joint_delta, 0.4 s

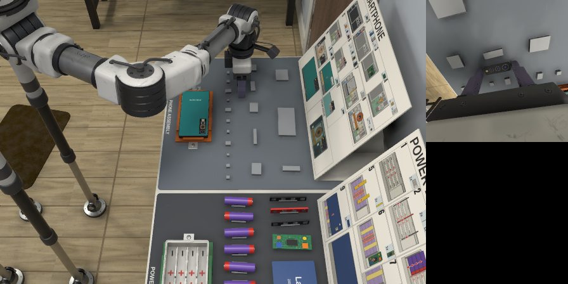R joints 39 93 -99 99 92 -81 60, 750 91 13, 0 -1 -100, 0 -100 1, 64. Torso joints 603. Base. Camera 705 -830 936, -3 61 -79, 100 0 -4

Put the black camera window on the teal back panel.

R501498499501498502500488 B500500500
